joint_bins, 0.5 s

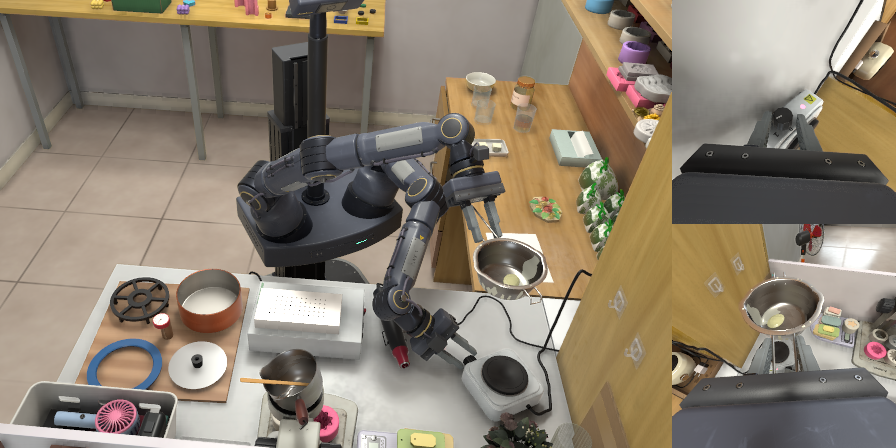R joints -30 56 44 35 87 -80 52, 670 62 380, 81 -10 -58, -13 -99 0, 33. L joints -18 81 29 43 -104 86 40, 710 50 39, 53 63 -57, 0 66 75, 35. Torso joints 361. Base. Camera 1347 -624 1165, -68 35 -65, 43 90 3

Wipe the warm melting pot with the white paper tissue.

128 128 128 128 128 128 128 47 132 98 142 161 136 150 147 81 128 128 128 128
